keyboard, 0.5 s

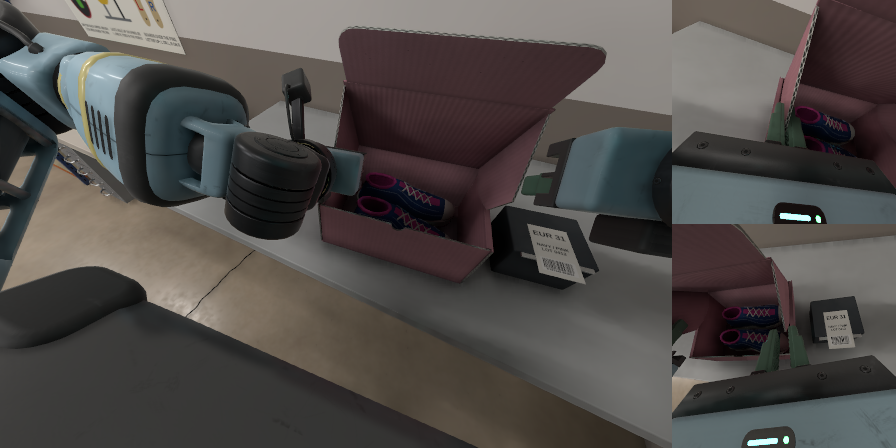R 223 158 179, 16 67 72, 98 -1 -21, 14. L 6 219 324, 29 43 85, 95 -1 -32, 2. Base. Camera 385, 0 77 63, 100 0 0

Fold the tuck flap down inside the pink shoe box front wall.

R> d12 r59 s2 k5 q20 L> x2
